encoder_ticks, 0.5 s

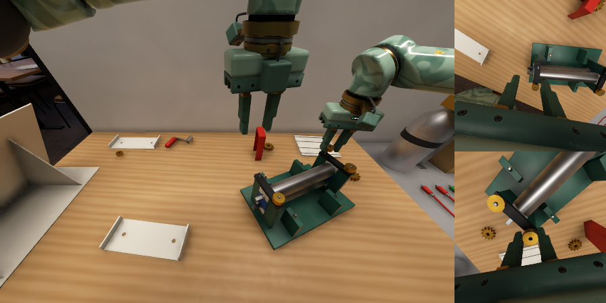R joints 132 50 -114 97 -106 104 -163, 534 -291 166, 2 0 -100, 12 99 1, 25. L joints 138 2 -95 79 -93 115 -126, 448 -51 290, 0 0 -100, 27 -96 0, 37. Torso joints 228. Base. Head 1 42. Camera 199 1 447, 74 1 -67, 1 -100 0
3548,2622,753,3154,847,3233,192,25,3618,2069,972,2942,990,3356,617,37,228,0,0,2048,2056,2529

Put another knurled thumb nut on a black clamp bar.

3523,2624,764,3158,833,3226,356,16,3618,2068,971,2940,990,3357,615,37,228,0,0,2048,2055,2529
